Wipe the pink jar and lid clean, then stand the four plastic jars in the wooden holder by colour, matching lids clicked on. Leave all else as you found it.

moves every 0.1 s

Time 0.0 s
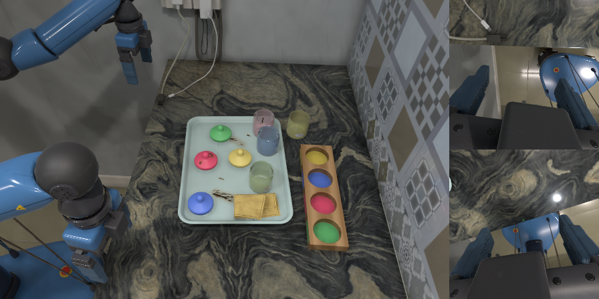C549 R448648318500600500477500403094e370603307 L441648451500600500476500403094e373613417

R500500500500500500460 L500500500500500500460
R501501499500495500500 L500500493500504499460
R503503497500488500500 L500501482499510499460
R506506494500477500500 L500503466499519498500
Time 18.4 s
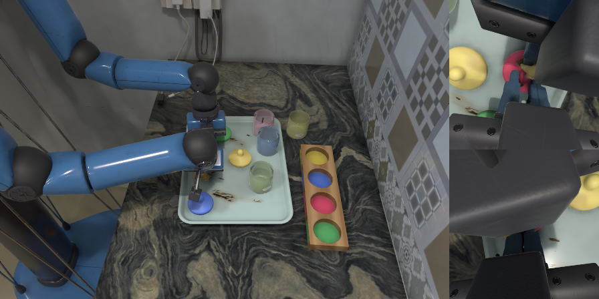C549 R486685394501588547600499500007e410624344 L488684402502598479400500492016e410627436

R489502501
R498501501
R507500501
R514500500
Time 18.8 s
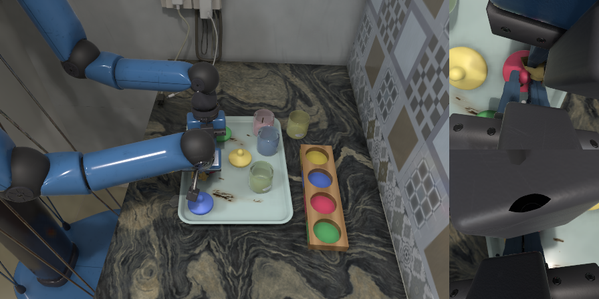C549 R486685394500588547600500500007e409625344 L488684402502598479400500492016e410627436

R518500500
R517501501
R513502501
R503502500
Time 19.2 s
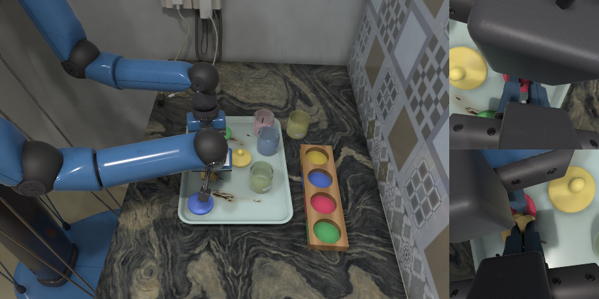C549 R492685393500588547600500500007e415622345 L488684402502598479400500492016e410627436

R494502500
R486501500
R481502500
R483502500
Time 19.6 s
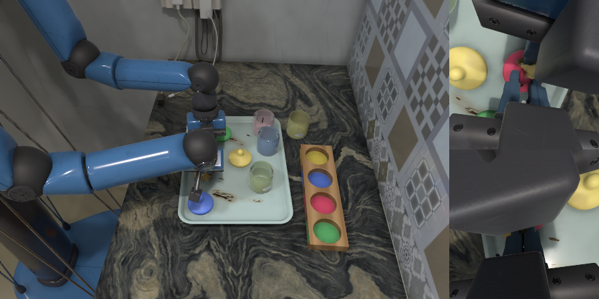C549 R486685393501588547600500500007e410624344 L488684402502598479400500492016e410627436

R489501500
R498501501
R507501501
R515500501
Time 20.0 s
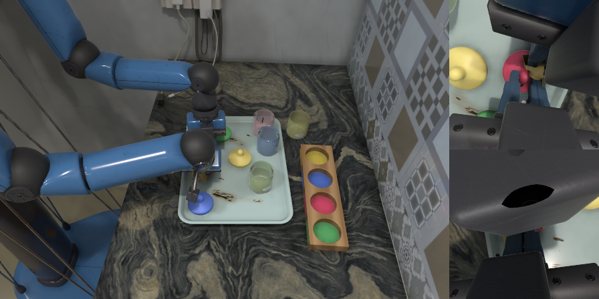C549 R486685393500588547600500500007e409625344 L488684402502598479400500492016e410627436

R518500501
R517501502
R512502502
R503502501
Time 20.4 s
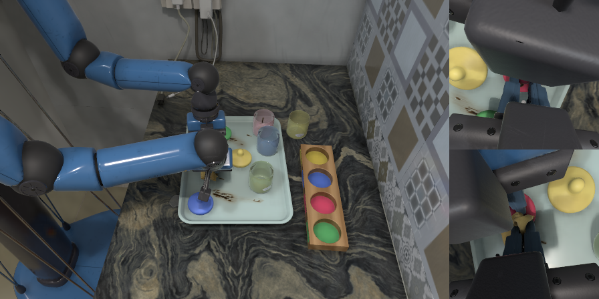C549 R492685394500588547600500500007e415622345 L488684402502598479400500492016e410627436

R494502501
R486502501
R480502500
R482502500
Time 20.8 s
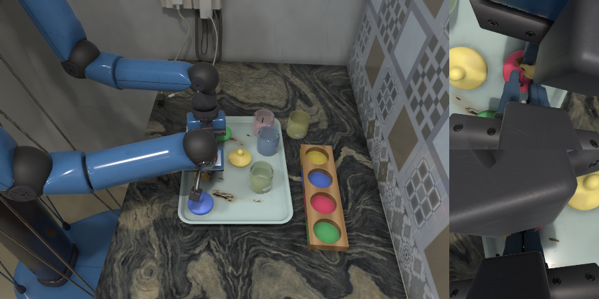C549 R486685393501588547600500500007e410624344 L488684402502598479400500492016e410627436

R488501500
R494496499
R498490497
R499483494
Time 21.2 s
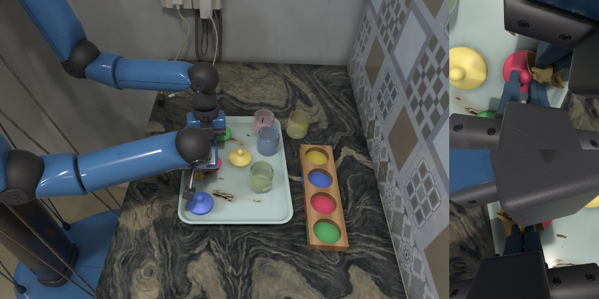C549 R483682393501588547600500500007e406626343 L488684402502598479400500492016e410627436

R498478489
R489482475
R480489461
R474494454
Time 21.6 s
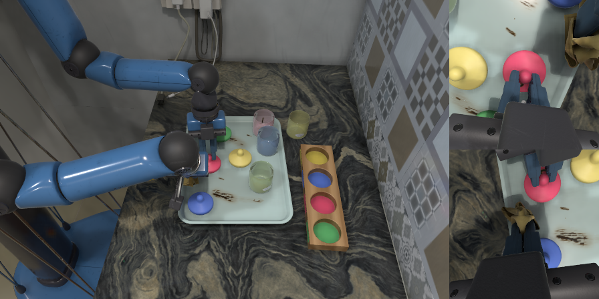C549 R477675380501588547600499500007e400628339 L488684402502598479400500492016e410627436

R473496453 L499503500
R478497463 L499502500
R486498476 L499500500
R493500488
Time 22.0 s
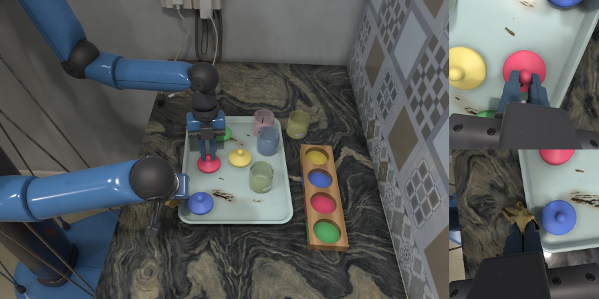C549 R468673366501588547600499499007e389630336 L488684402502598479400500492016e410627436

hold
hold
hold
hold
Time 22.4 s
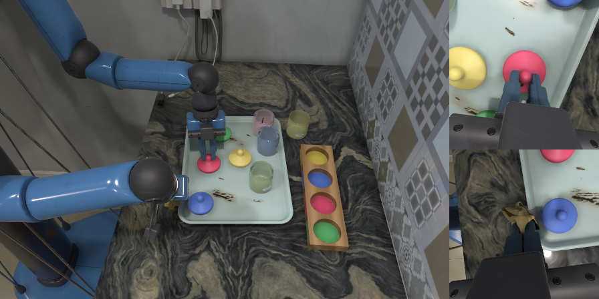C549 R468673365500588547600500500007e388630336 L488684402502598479400500492016e410627436

L499500500
hold
hold
hold
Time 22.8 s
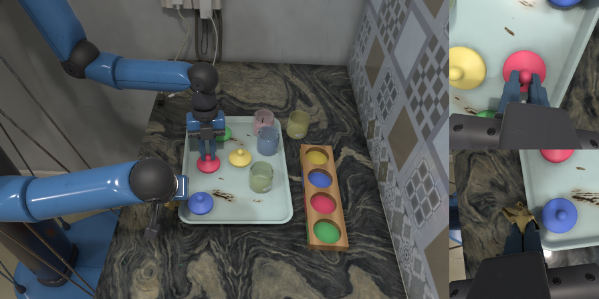C549 R468674365500588547600500500007e388630336 L488684402502598479400500492016e410627436

L500500500500500500510
hold
hold
hold
